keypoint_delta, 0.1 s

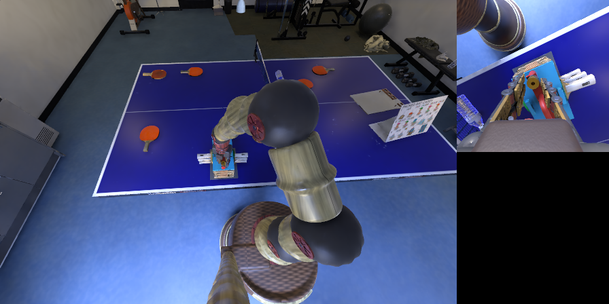R -28 806 388, 0 100 0, -95 0 32, 35. Base. Head -3 60. Camera 1038, 0 87 49, 100 0 0

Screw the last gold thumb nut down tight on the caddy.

R500500500503500516497500484 B500500500
